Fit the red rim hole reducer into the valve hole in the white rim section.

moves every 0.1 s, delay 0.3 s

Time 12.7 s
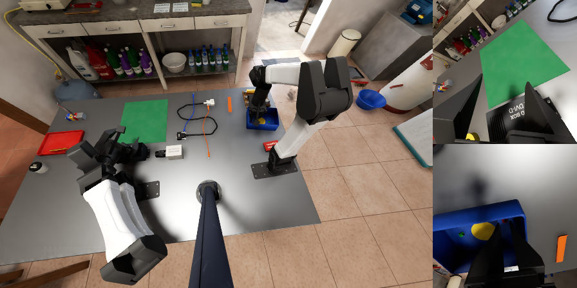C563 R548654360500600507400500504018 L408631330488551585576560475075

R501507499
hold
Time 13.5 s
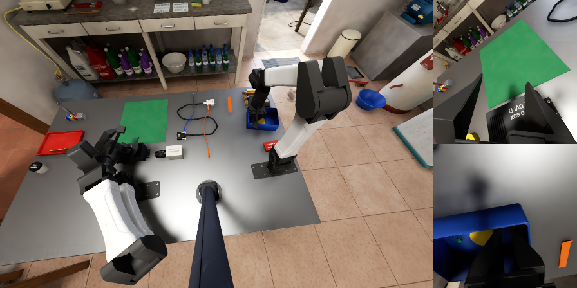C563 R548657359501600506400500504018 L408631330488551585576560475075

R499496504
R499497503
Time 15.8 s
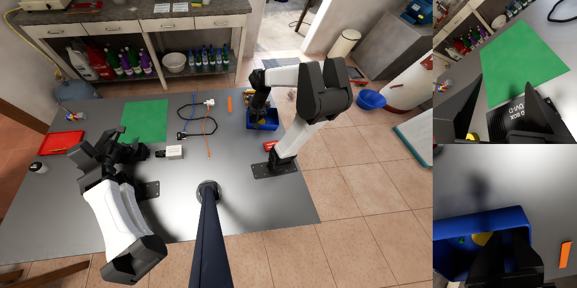C563 R548657358501600506400500504009 L408631330488551585576560475075

R501484501501500500500
R501468502502500501500
R500454504
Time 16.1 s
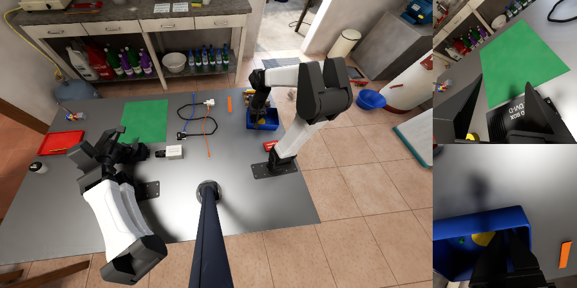C563 R548657358501600506400500504009 L408631330488551585576560475075

R500450506503500501500
R503458515505499500500
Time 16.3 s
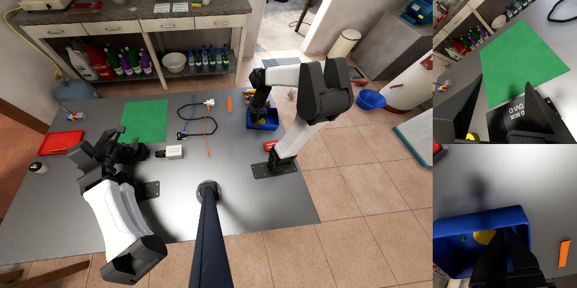C563 R548654358501600506400501504009 L408631330488551585576560475075

R507471527508497499500
R510483539510496499500
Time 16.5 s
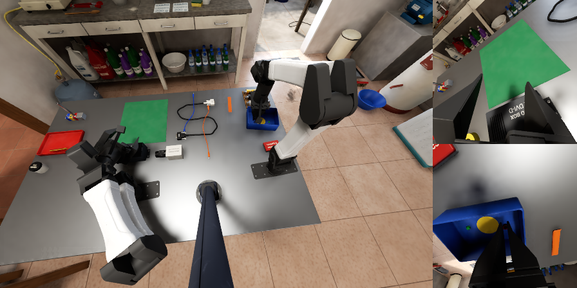C563 R548645359500600507400500504009 L408631330488551585576560475075

R512491548509496499500
R512500551502496500500
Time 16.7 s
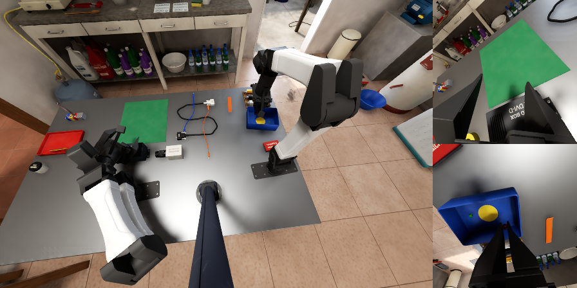C563 R549637362500599511400500503009 L408631330488551585576560475075

R512506549493496500500
R512514538490497500500
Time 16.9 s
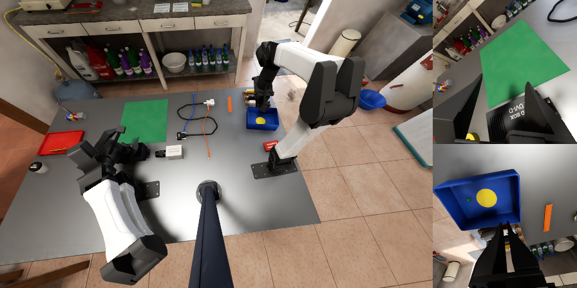C563 R551634370500598518400500500009 L408631330488551585576560475075

R511520525490498500500
R509520514492498500500
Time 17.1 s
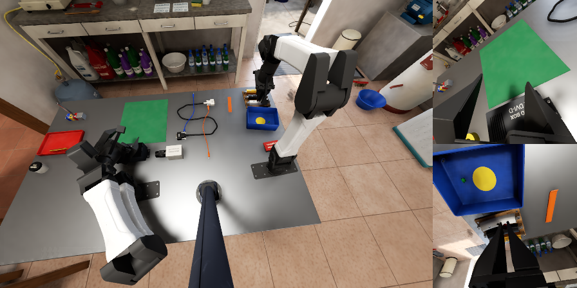C563 R553635380500598518400500498009 L408631330488551585576560475075

R505517510494499500500
R503510506
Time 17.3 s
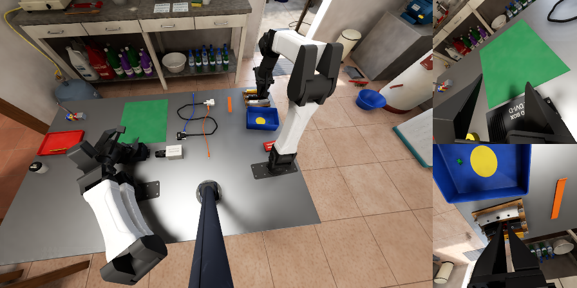C563 R555637387500599511400500496009 L408631330488551585576560475075

hold
hold
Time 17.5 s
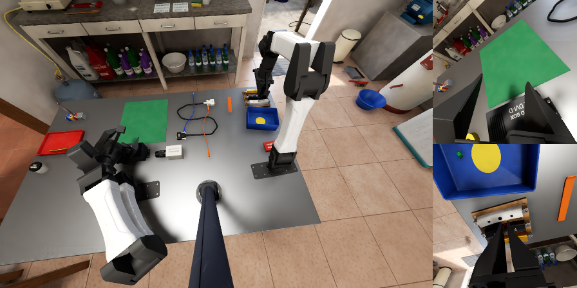C563 R556641389500600506400500495009 L408631330488551585576560475075

hold
R503511500
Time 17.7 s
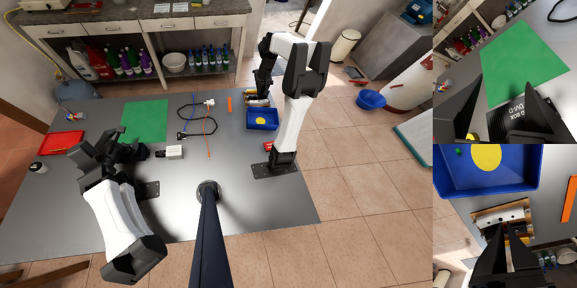C563 R557643390500600505400500495009 L408631330488551585576560475075

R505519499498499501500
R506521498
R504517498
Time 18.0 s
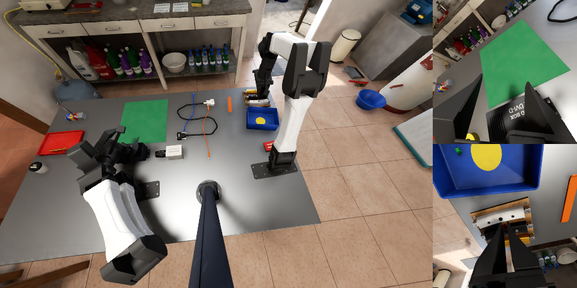C563 R557643390500600505400500495009 L408631330488551585576560475075

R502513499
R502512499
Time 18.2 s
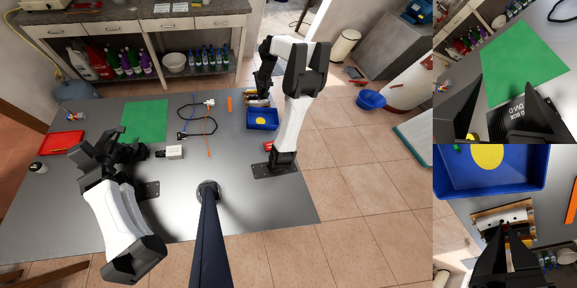C563 R558646391499600505400500495009 L408631330488551585576560475075

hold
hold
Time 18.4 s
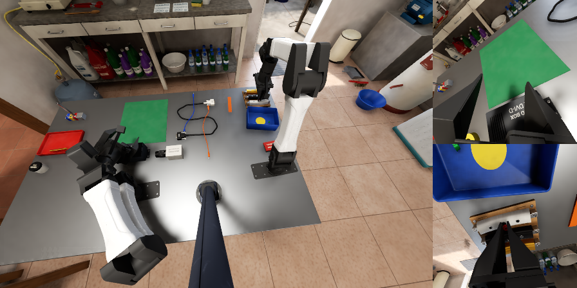C563 R559648391499600505400500495009 L408631330488551585576560475075

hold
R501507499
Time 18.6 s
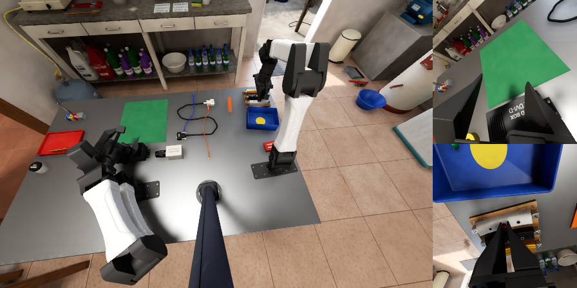C563 R559649391499600505400500494009 L408631330488551585576560475075

R502509499
R502510499
R501509500
